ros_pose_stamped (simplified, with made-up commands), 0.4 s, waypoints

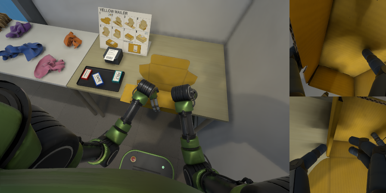R 524 -104 102, 38 16 -91, -31 95 4, 44, tips 0 -31 145, 12 30 146, -12 30 147. L 490 32 30, -9 -35 -93, 95 24 -18, 99, tips 0 60 145, 12 -55 147, -12 -59 146. Base. Camera 94 15 806, 47 12 -87, 24 -97 0
right_pose: {position: {x: 0.5241, y: -0.1040, z: 0.1024}, orientation: {x: -0.152, y: 0.966, z: 0.052, w: 0.202}}
right_gripper: {position: 0.0440}
right_thumb: {thumb_x: 0.0000, thumb_y: -0.0311, thumb_z: 0.1453}
right_index: {index_x: 0.0115, index_y: 0.0301, index_z: 0.1465}
right_middle: {middle_x: -0.0115, middle_y: 0.0298, middle_z: 0.1467}
left_pose: {position: {x: 0.4895, y: 0.0316, z: 0.0296}, orientation: {x: 0.592, y: 0.785, z: -0.170, w: 0.070}}
left_gripper: {position: 0.0992}
left_thumb: {thumb_x: 0.0000, thumb_y: 0.0596, thumb_z: 0.1445}
left_index: {index_x: 0.0115, index_y: -0.0549, index_z: 0.1465}
left_middle: {middle_x: -0.0115, middle_y: -0.0585, middle_z: 0.1461}
base: {forward: 0.0000, left: 0.0000, turn_left: 0.000}

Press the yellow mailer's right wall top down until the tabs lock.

right_pose: {position: {x: 0.5165, y: -0.0838, z: 0.0892}, orientation: {x: -0.227, y: 0.954, z: 0.094, w: 0.174}}
right_gripper: {position: 0.0444}
right_thumb: {thumb_x: 0.0000, thumb_y: -0.0312, thumb_z: 0.1448}
right_index: {index_x: 0.0115, index_y: 0.0305, index_z: 0.1465}
right_middle: {middle_x: -0.0115, middle_y: 0.0300, middle_z: 0.1466}
left_pose: {position: {x: 0.4865, y: 0.0311, z: 0.0213}, orientation: {x: 0.588, y: 0.786, z: -0.184, w: 0.054}}
left_gripper: {position: 0.0957}
left_thumb: {thumb_x: 0.0000, thumb_y: 0.0572, thumb_z: 0.1459}
left_index: {index_x: 0.0115, index_y: -0.0543, index_z: 0.1462}
left_middle: {middle_x: -0.0115, middle_y: -0.0554, middle_z: 0.1468}
base: {forward: -0.0001, left: 0.0001, turn_left: 0.000}
